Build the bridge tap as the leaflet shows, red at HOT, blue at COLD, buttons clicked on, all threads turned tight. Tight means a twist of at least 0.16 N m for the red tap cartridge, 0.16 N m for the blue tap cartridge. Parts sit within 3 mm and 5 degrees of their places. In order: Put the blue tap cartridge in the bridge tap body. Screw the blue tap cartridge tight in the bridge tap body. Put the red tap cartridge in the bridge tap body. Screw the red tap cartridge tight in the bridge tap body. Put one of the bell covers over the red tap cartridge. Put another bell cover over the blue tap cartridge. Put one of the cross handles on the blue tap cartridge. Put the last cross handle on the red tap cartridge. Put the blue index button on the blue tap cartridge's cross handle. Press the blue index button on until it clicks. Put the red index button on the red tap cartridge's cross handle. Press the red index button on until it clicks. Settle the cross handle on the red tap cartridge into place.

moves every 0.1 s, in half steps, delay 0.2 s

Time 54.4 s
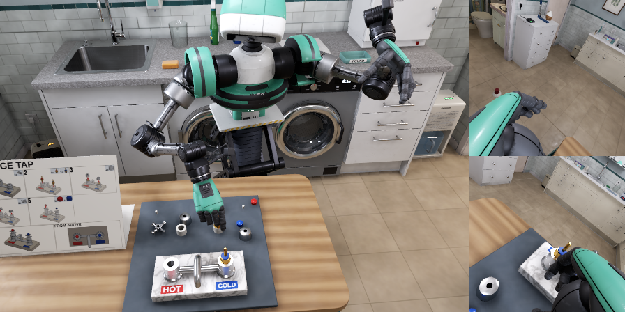C539 R489701425511599503541499409029t515516624i515577625m506544574r490540566l479540559e420685505 L598613456450563441416481551096t515512623i521394624m504394625r487393622l472396602e631648534

R496506529
hold
R502500500500500500500
R500500498
hold
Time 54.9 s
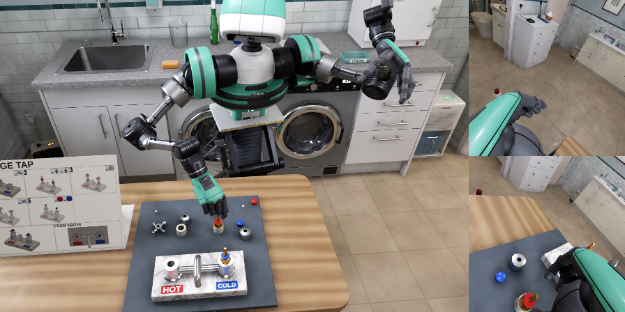C539 R488703435507600505557500418029t515516624i515577625m506544574r490540566l479540559e415684510 L598612456450563441416481551096t515512623i521394624m504394625r487393622l472396602e631648534

R498512500500498500500t501505500i500495500
R500534500502496500500
R500552500502494500500
R500558500t500504500i500495500
R498552500500498500500
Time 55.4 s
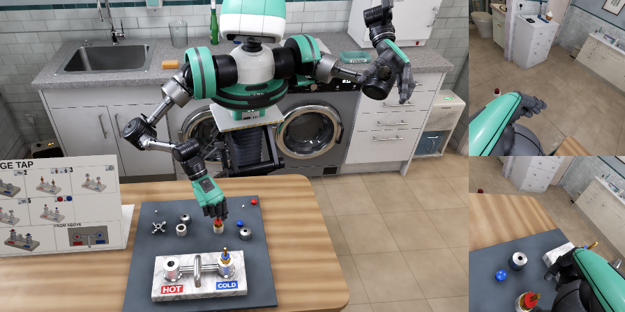C539 R488708435507600506559500419023t515520624i516573625m506544574r490540566l479540559e415685511 L598612456450563441416481551096t515512623i521394624m504394625r487393622l472396602e631648534

R498536502t500503500i500496500
R500520502t500503500i500495500
Rt500503500
Rt500504500i500495500
Rt500504500i500495500
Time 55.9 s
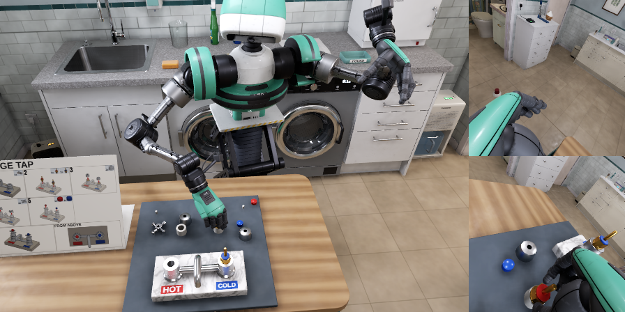C539 R488718435507600506560501420016t515525624i516567625m506544574r490540566l479540559e416687513 L598612456450563441416481551096t515512623i521394624m504394625r487393622l472396602e631648534

Rt500499500i500495500
Rt500503499i500496499
Rt500512497i501489496m500500498r500500498l500500499
Rt502522494i503482493m500500497r500500497l500500497
Rt502524493i503480492m500500497l501500497
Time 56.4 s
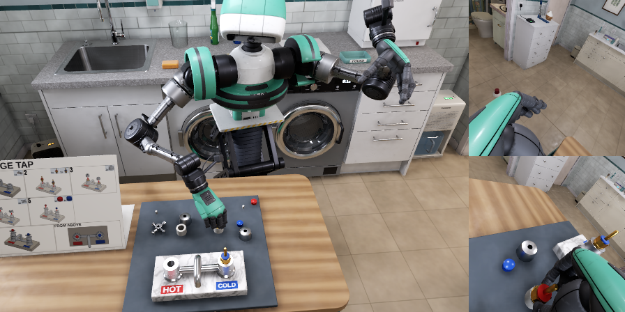C539 R488718435507600506560500420012t515526624i516562625m506544574r490540566l479540559e416687513 L598612456450563441416481551096t515512623i521394624m504394625r487393622l472396602e631648534

R500492500i503480492m500500497r500500497
R500480500i503479492m500500497r500500497l501501498
R500464500m500500497l500500498
R500454500m500500497r500500497l500500498
R495444493500498500500m500500497l500500498
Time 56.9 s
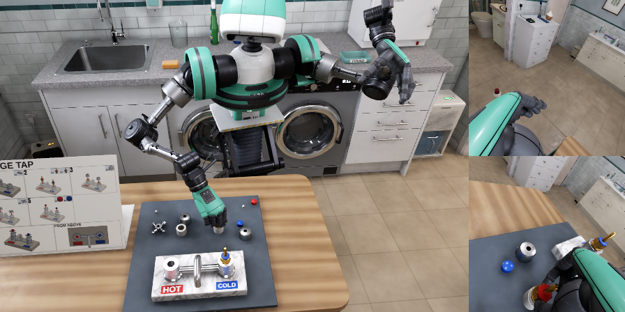C539 R488714435507600506560500420010t515528624i515562625m506544569r490540561l479540555e415686513 L598612456450563441416481551096t515512623i521394624m504394625r487393622l472396602e631648534

R485434480500496500500m500500497r500501497l500501498
R470434459500494500500
R455448435500492500500m500500497r500501498l500501498
R443462419500490500500
R438470413500490500500
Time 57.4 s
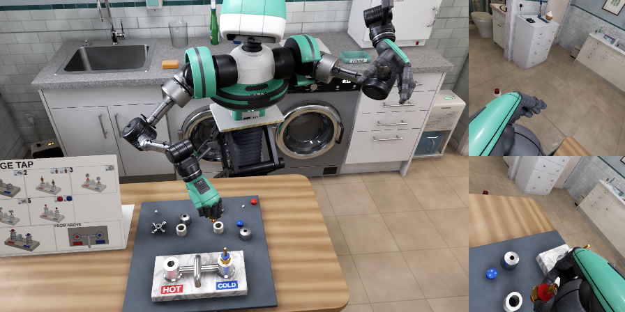C539 R482699427506600506564500423010t515528624i515562625m506544565r490541558l479541552e417681505 L598612456450563441416481551096t515512623i521394624m504394625r487393622l472396602e631648534

R438474413500490500500m500501499r499501499l500501499
R438480413500490500500
R438486411500490500500
R436494410498490500500r500502499
R443502419
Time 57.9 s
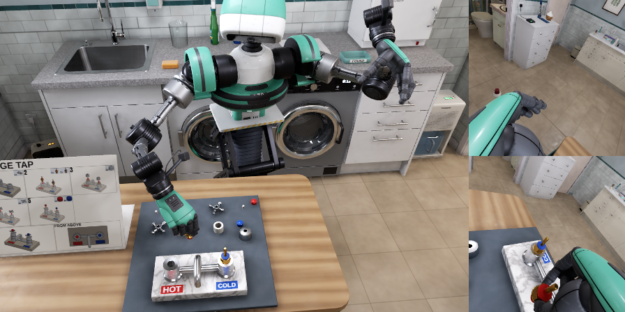C539 R466693403506600508571501429010t515528624i515562625m506545563r490542556l478542551e426674491 L598612456450563441416481551096t515512623i521394624m504394625r487393622l472396602e631648534

R453508436498496502500
R470508457
R486504482
hold
hold
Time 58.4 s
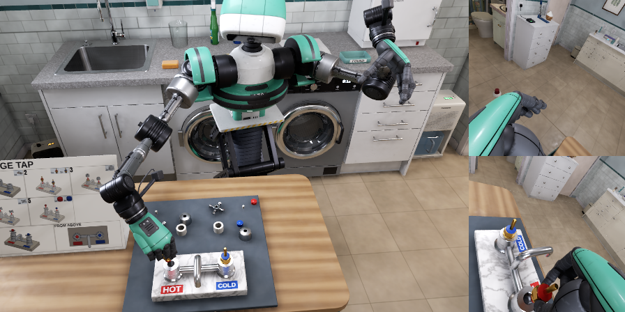C539 R456694389506600507574501432010t515528624i515562625m506545562r490543555l478542551e437663481 L598612456450563441416481551096t515512623i521394624m504394625r487393622l472396602e631648534

hold
hold
hold
R502502502
R504506503
R505508505
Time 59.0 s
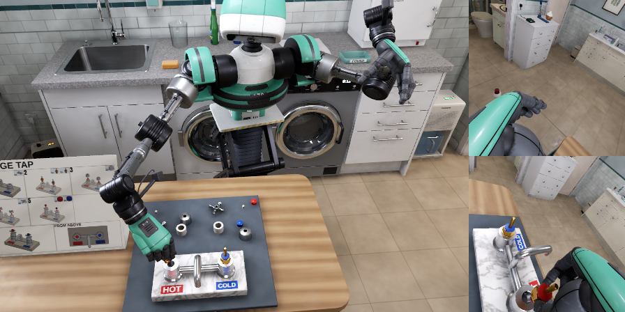C539 R456695389505600507573501432010t515528624i515562625m506545562r490543555l478542551e436663481 L598612456450563441416481551096t515512623i521394624m504394625r487393622l472396602e631648534

R503506504
R503506504
R505508505502500500500
R505508505
R504508503
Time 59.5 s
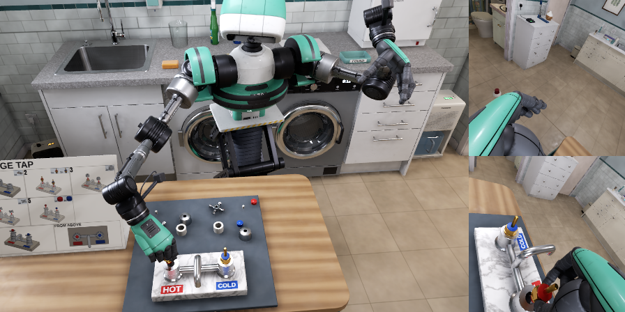C539 R456697390505600507573501432010t515528624i515562625m506545562r490543555l478542551e435665482 L598612456450563441416481551096t515512623i521394624m504394625r487393622l472396602e631648534

R504508499
R502508498
R501510496
R500510498
R500510500
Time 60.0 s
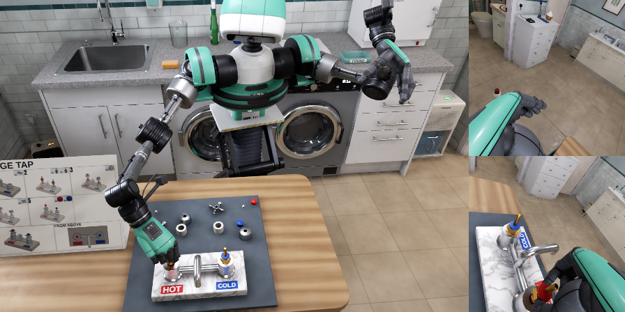C539 R457700390506600508573501432010t515528624i515562625m506545562r490543555l478542551e436666482 L598612456450563441416481551096t515512623i521394624m504394625r487393622l472396602e631648534

R500512502
R500510502
R498508502
R500508500
R500506500
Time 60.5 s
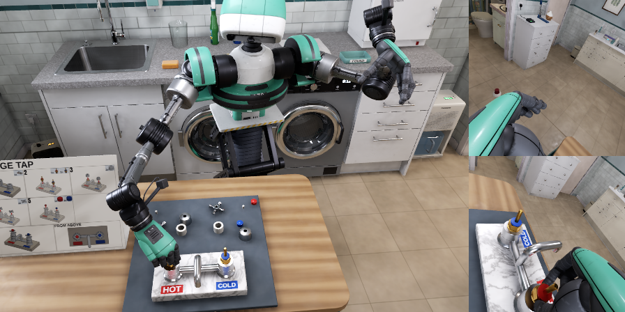C539 R457703390505600508573501432010t514528624i515562625m506545562r490543555l478542551e436667483 L598612456450563441416481551096t515512623i521394624m504394625r487393622l472396602e631648534

hold
hold
R500502500500540500500
R498502500500582502500t504528489i505474488
R498502502500604502500t504530489i505474488
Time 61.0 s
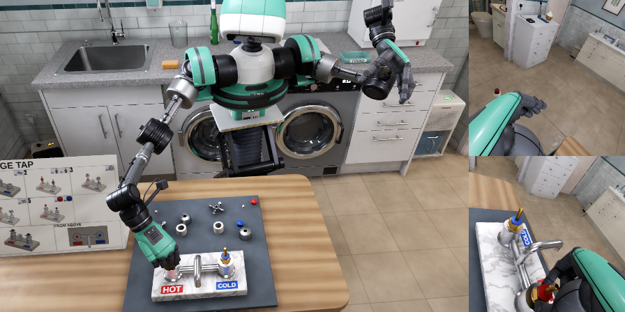C539 R457703390506600507566501425011t514527624i515561625m506545562r490543555l478542551e434670484 L598612456450563441416481551096t515512623i521394624m504394625r487393622l472396602e631648534

R500504500500610500500t504529489i505473488
R502504500498612500500
R502504500498614500500
R502504500498618502500
R500504498500618502500
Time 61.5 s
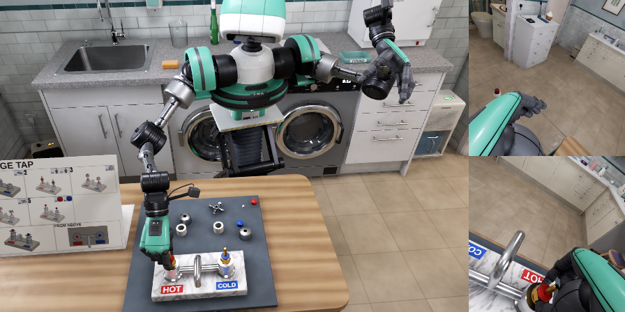C539 R457703390510600499475501403010t512528624i516562625m506545562r490543555l478542551e429678491 L598612456450563441416481551096t515512623i521394624m504394625r487393622l472396602e631648534

R502502498500618502500
R502502498500618502500t509529489i504474488
R502502500500606502500
R502502500501586504500
R502502498500570502500
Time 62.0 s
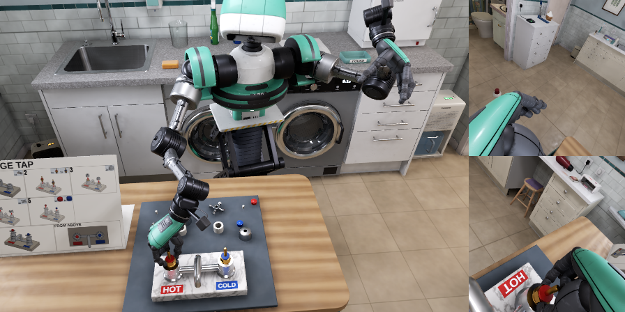C539 R456703390505599491404502471010t511528624i515561625m506545562r490543555l478542551e451674481 L598612456450563441416481551096t515512623i521394624m504394625r487393622l472396602e631648534

R502502498500562502500
R502502498500540502500t511529489
R502502498
hold
hold
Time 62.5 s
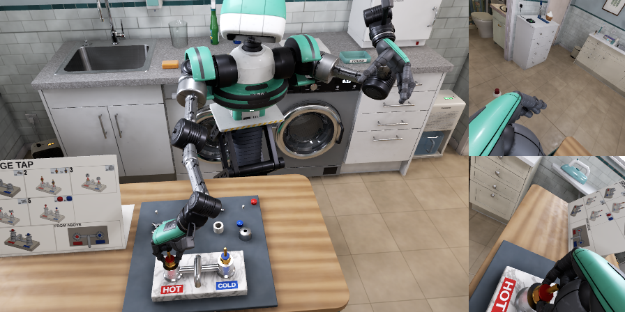C539 R456703390499600490401501514010t512529624i515562625m506545562r490543555l478542551e466662475 L598612456450563441416481551096t515512623i521394624m504394625r487393622l472396602e631648534

Rt507522493i503480492
R499500496500496500500t502508498i501493498
R499498496500474500500t499500500i500501500
R498498498502452500500t500499500i500501500
R496496503502440500500t500498500i500501500e427556528
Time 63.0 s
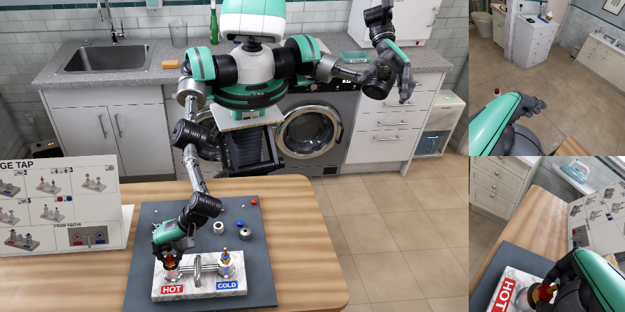C539 R457703390500600490400501507011t512528624i515564625m506545562r490543555l478542551e463665476 L598612456450563441416481551096t515512623i521394624m504394625r487393622l472396602e631648534

R496496503502428500500t500498500i500501500
R498496500500408500500t500496500i500504500m500500502r500499501l500499501
R498498500500390500500t501497500i500505500r500499502l501497503
R498498500500384500500t502498500m500499507r500498506l501498505e402518549
R500498498500382500500t502500500m500500506r500499504l500499503
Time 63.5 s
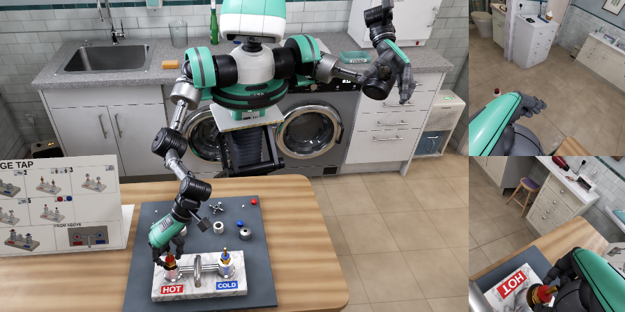C539 R456703390505600493421500439019t513523624i515568625m506545564r490542557l478541552e442678485 L598612456450563441416481551096t515512623i521394624m504394625r487393622l472396602e631648534

R499496496500382498500m500500506r500498506l500501504
R501496496500382498500m500500502r500499505l500499504
R502496498500384498500m500500502l501499504
R502498498500400498500m500500502r500500502
R500496498497442496500r500500501
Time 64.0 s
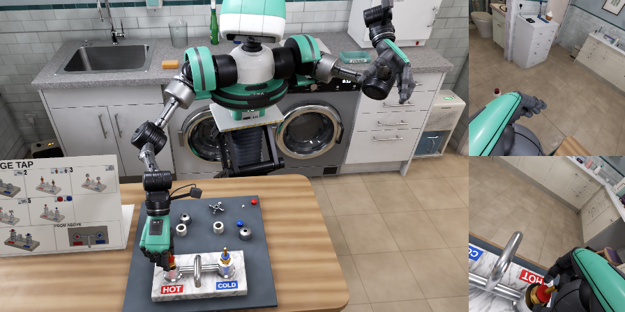C539 R457703390507600502513501401020t515522624i515571625m506544571r490540565l478539558e428676491 L598612456450563441416481551096t515512623i521394624m504394625r487393622l472396602e631648534

Rm500500502
R500498500498496498500
hold
R500500500500500500500m500499501
R498500502500498500500t500503500i500496500
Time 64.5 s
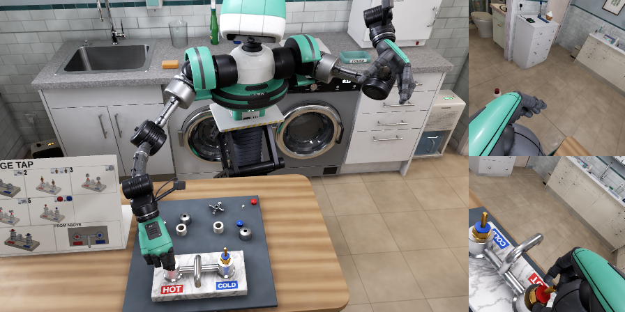C539 R457702389508600503538499407020t515522624i515571625m506544573r490540566l479539559e429674490 L598612456450563441416481551096t515512623i521394624m504394625r487393622l472396602e631648534

R498500502500488500500t500504500i500495500m500500501
R498502502500484500500t500504500i500495500
R500502502500488500500t500504500i500495500
Rt500499500i500495500
R500502500i500494500
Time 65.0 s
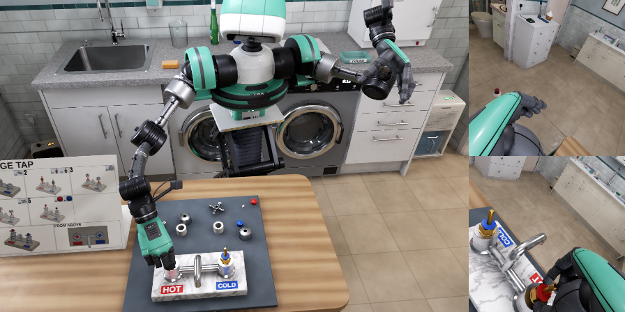C539 R457703390508600504545500411013t515526624i515565626m507544574r490540566l479539559e429674489 L598612456450563441416481551096t515512623i521394624m504394625r487393622l472396602e631648534

R500502500502514500500t500507499i501492498
R498502502502556502500t502519495i503482493m500500497r500500497l500501498e498526516
R497502504500594502500t503529490i505474488l501500497
R499500504498614502500t504529489i505473487m500500497r500500497l501500497
R501500504500620502500i505472487m500500497r500500497l501500498
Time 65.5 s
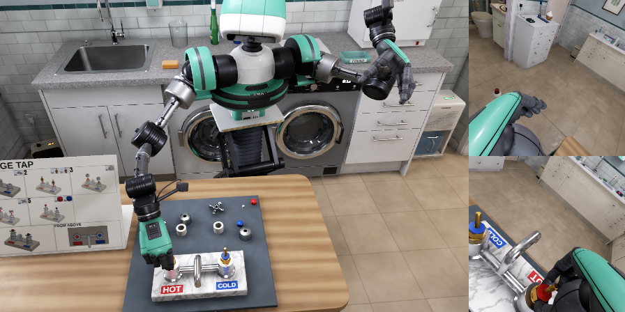C539 R457703390508600502512501401010t515528624i515562625m507544572r490540564l479540557e429678492 L598612456450563441416481551096t515512623i521394624m504394625r487393622l472396602e631648534

R500500502500622500500m500500497r500500497l500500498
R502500502498622500500m500500497r500500497l500500498
R502500502500622502500m500500497r500500497l500500498
R502498502500618502500
R502498502501600504500t507529490i503473488m500500497r500501498l500501498
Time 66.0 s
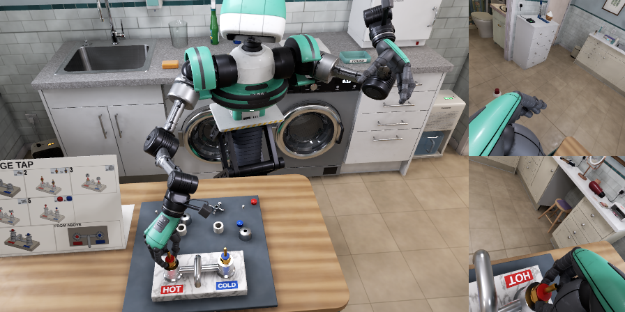C539 R456703390506600493418501443009t513528624i518561625m507544568r490540560l479539554e444679485 L598612456450563441416481551096t515512623i521394624m504394625r487393622l472396602e631648534

R502498502500582502500
R502498502502572502500m500500497r499501498
R502498502502550502500
R502498502500522502500t507529489m500501498r500501499l500501499
hold
